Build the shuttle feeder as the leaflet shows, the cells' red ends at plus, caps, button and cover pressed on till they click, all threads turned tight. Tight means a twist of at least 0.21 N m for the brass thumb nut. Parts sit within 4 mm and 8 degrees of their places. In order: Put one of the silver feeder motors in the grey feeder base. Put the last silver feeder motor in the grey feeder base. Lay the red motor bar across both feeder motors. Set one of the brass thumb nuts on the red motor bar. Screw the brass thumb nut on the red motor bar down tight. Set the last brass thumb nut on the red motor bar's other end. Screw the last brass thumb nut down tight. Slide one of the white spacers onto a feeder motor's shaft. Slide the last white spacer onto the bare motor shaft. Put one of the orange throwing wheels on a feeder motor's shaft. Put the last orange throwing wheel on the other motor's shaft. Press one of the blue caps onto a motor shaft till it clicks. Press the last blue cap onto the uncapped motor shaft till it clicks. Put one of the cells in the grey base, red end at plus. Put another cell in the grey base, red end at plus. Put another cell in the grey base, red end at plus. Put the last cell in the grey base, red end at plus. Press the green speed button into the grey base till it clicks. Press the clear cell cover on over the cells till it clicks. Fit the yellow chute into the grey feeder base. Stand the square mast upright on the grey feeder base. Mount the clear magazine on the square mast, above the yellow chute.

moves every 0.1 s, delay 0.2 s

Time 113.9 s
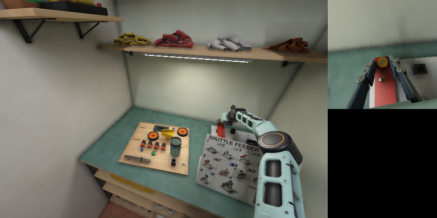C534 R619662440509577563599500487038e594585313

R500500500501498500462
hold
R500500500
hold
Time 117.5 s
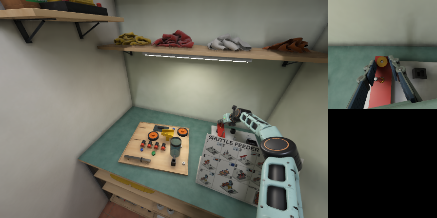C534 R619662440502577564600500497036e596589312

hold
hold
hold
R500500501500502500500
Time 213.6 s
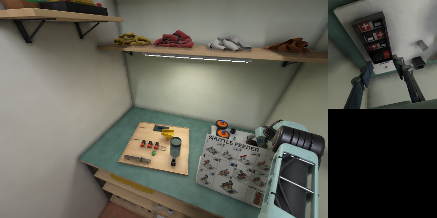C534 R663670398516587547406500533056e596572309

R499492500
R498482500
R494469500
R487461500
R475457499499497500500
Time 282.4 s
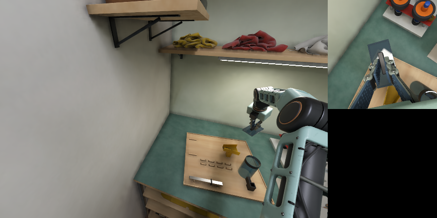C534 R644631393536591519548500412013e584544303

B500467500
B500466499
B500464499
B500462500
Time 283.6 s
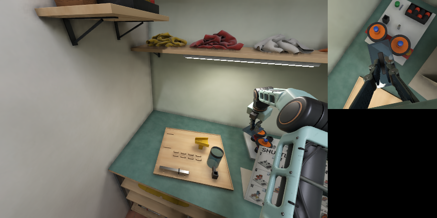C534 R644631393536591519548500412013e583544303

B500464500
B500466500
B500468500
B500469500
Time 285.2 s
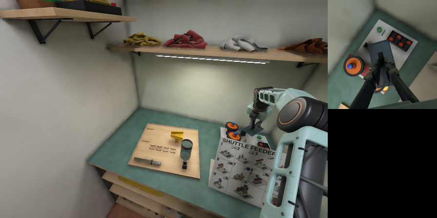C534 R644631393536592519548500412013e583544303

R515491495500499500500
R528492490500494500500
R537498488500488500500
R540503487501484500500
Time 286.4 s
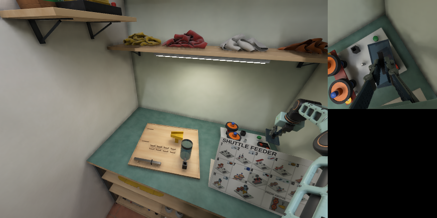C534 R674640383522592533584500445013e606559291

R503541499500489500500
R502531499500494500500
R500520500
R500509500
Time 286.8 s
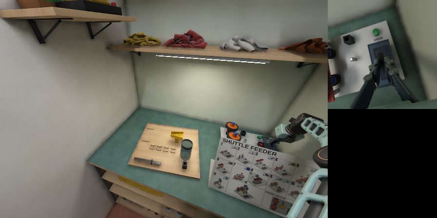C534 R677655382515592537593500463013e612572290

hold
hold
hold
R499505500
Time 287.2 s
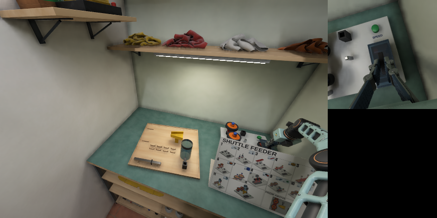C534 R677663382514592538594500466013e613575291

R499510501
R499511501501500499500
R500508501
R500505500
R500505500
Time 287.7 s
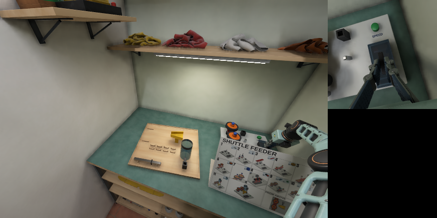C534 R676666382514591538594500466013e613577291

hold
hold
hold
R499505499
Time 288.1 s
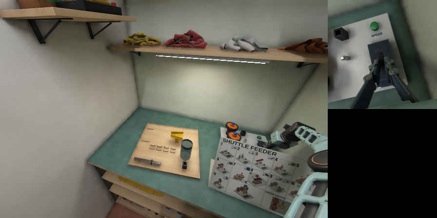C534 R676668382515591538594499466013e613577291

R499510499
R499513500
R499517500
R499518500
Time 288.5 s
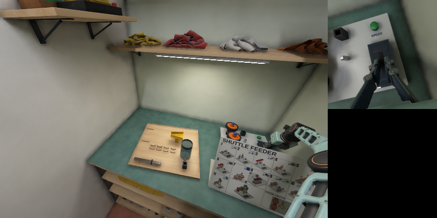C534 R677669383515591539594499466013e614578291

R499516499
R499512499
R499506499
R499501500
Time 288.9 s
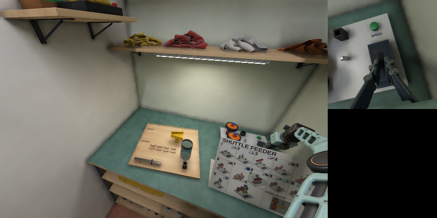C534 R677669383515591539594499466013e614578292

R499497500
R499496500
hold
hold
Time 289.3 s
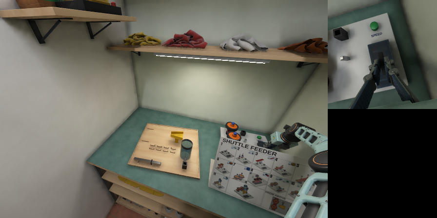C534 R676669382515591539594499466013e613577290

R499496499499500500511
hold
hold
hold
hold
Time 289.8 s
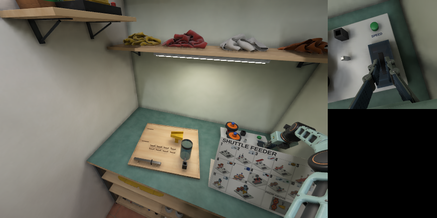C534 R676668382515591539594499466021e613577291

hold
hold
R500492500e502498496
R499481500e502492496
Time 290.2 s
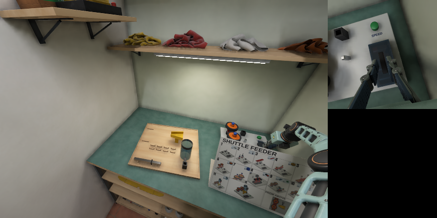C534 R676668382515591538594499466024e613577291

R495468501e497480496
R488461502
R476460504
R465464506500499501500
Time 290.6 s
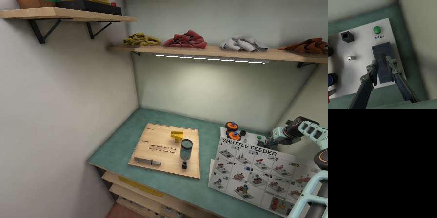C534 R675658383515591538594499466024e613572289

R457471508
R452477508500499501505
R449484508
R449488509499498500517
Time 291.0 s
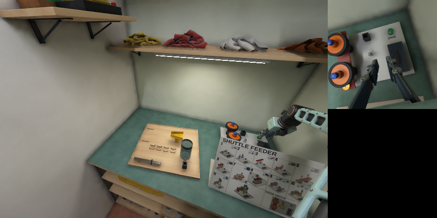C534 R659643386514591539594499467024e607555287

R448491509
R447492509500498501523
R448494509500498501500
R448496509500498501526e480485505
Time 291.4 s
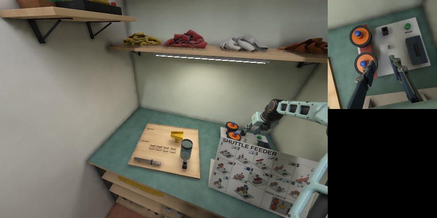C534 R636638389514591539595499469044e597542287

R446497510e479486506
R446497509499498500526e477487507
R447498509499498500500
R446499509500498501523
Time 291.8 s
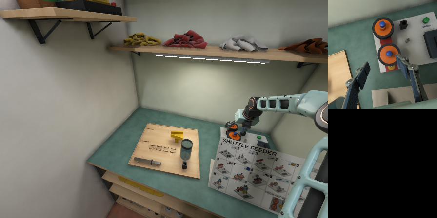C534 R616636393512591539596500471074e587534289

R448500509500498501500
R447501509500498500515
R447502509500498500500
R447503508500498500505
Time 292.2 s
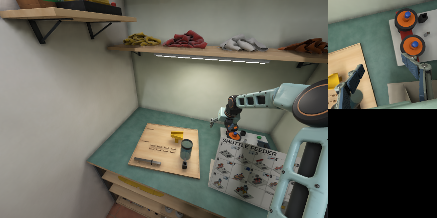C534 R590636398511591539597500474104e576530293

R447503509
R446504509500499500500
R447506509499498501500
R447508509e479506514
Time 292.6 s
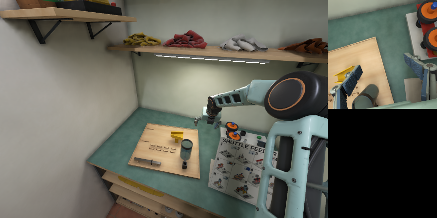C534 R570637401510591540597499476113e564528298

R449511509500499500500e477508514
R448514509
R450519508500499500500
R454524508
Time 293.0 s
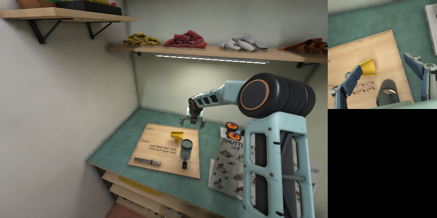C534 R544641406509592539598499478113e553530304

R463531506501499500500
R475534504
R486530502
R495520501
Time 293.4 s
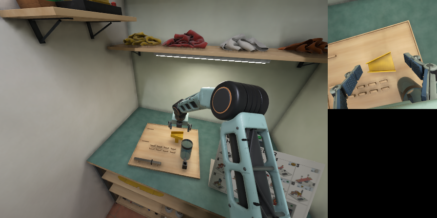C534 R526653409509592539598499479113e542537312

R500509500
hold
R500500500
hold
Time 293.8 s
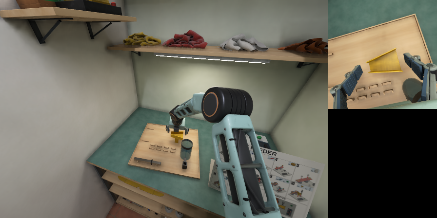C534 R524660410509591540598500479113e537542316

R500501500
R500507500
R500514500
R500518500
R500519500
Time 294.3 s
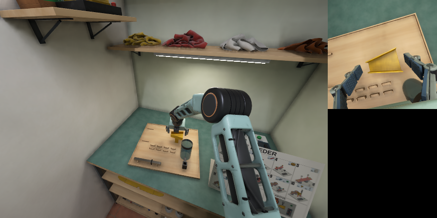C534 R524662410509591540598500479113e537542316

R500514500
R500509500
R500503500
hold
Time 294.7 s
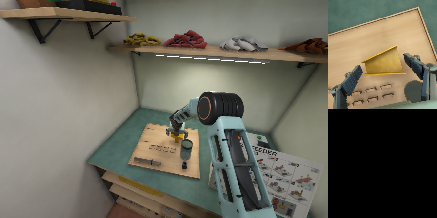C534 R524669409509591540598500479113e536546319

hold
R500500500500500500460
R500500500500500500460
R500500500500500500460
R500500500500500500460
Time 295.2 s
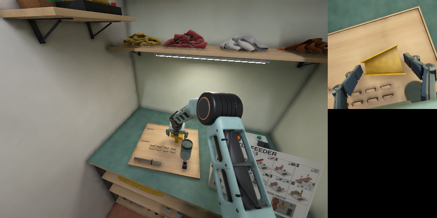C534 R524670410509591540598500479108e535547319

R500500500500500500460
R500500500500500500490
R500500500500500500490
R500500500500500500490
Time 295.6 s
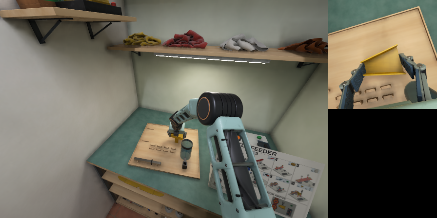C534 R524670410509591540598500479091e535547319

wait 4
R500491500
R500480500
R502468499
R506459499e517480486
R512453499e521479484
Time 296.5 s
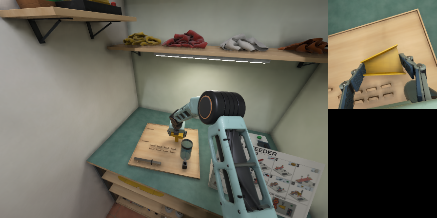C534 R524665410509591540598500479091e536544317

R519452500e520479482
R528456499499501501500
R536461499
R543468499500502500500
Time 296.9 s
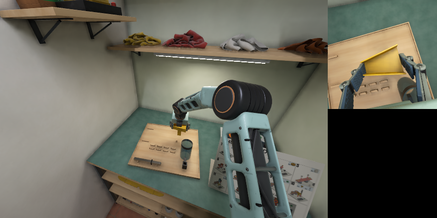C534 R529646409509591540598499479091e543535310

R547475498
R549481498500502500500
R552485498
R554488498500502500500
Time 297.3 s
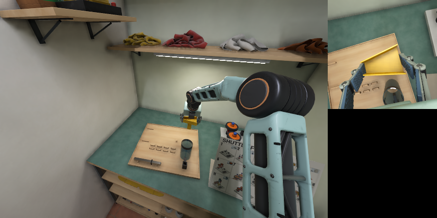C534 R547632408510591539597500477091e553529303

R554491498
R553494498500502499500
R553496499500502499500
R554498498500502500500
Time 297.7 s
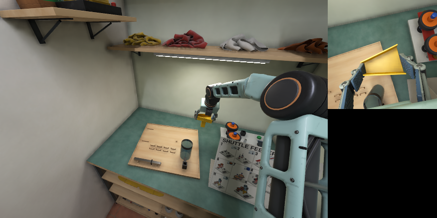C534 R567626407510591539597500475091e563528299

R554499498500502500500e527511496
R553500498501502500500
R555502498500502499500
R554504498500502499500
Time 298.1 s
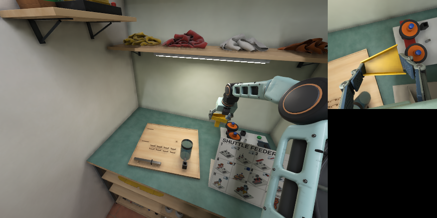C534 R593625406511592539596500472091e574532297

R553506498
R552508498501502500500
R552510498501502500500
R552515498500502499500
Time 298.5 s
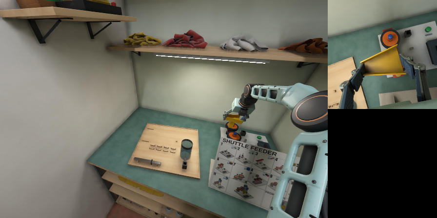C534 R617627405513592538595499470091e584539297

R550520498
R545528498
R538534499501501500500
R528539499
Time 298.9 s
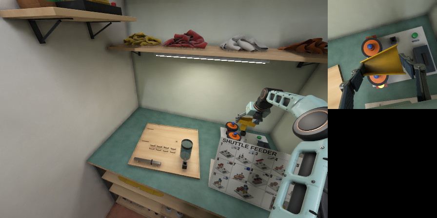C534 R639633404513592538595500467091e594551299

R517539500
R507530500
R503521500
R501510500
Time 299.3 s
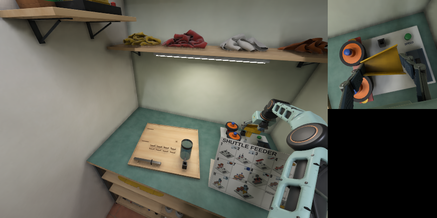C534 R652649403513592538594500467091e600566302

hold
hold
hold
hold
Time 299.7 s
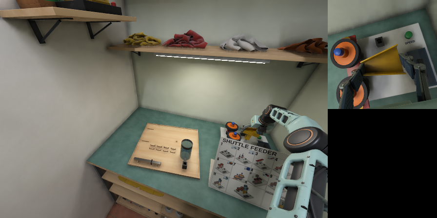C534 R653655403514591538594500467091e601569303

R499504500
R499508500500501499500
R500509500
R500506500
R500505500
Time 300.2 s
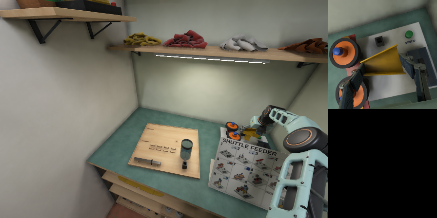C534 R653656403514591538594500466091e601569303

R500505500
hold
hold
hold
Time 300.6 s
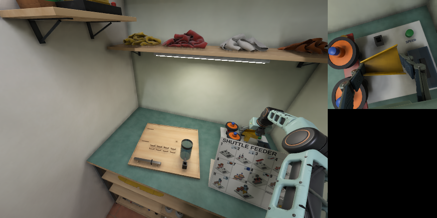C534 R653659403515591538594499466091e601570303

R500508500
R500515500
R500516500
R500510500500500500510
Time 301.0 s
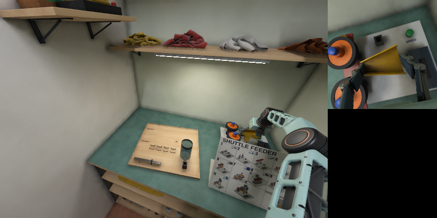C534 R653661403515591538594499466091e601571304

R500505499500500500508
R500502500
hold
hold
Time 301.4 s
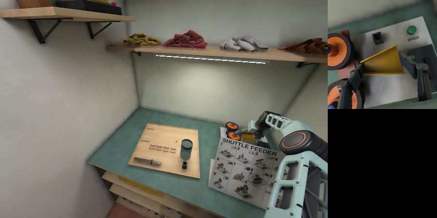C534 R653666403515591538594499466099e601573304

hold
R500493499
R500486500
R500481500e501492497
R499479500e501490495
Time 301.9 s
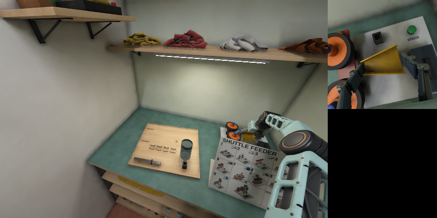C534 R652665403515591538594499466099e601572304

R497473499
R492469498
R480465496499501501500
R467467493498502501500
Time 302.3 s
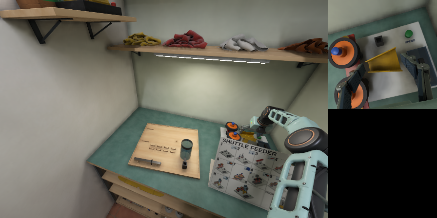C534 R652656403515591538594499466099e601567302

R456472491496504501500
R451479489494507503500
R449485488492510504500
R449489488492511504492
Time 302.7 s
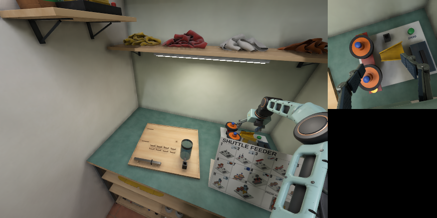C534 R639641400515592535593499463099e594551299

R447492489491512505500
R446493488490513506484
R446495488490513506500
R446496488491514507490e482495506
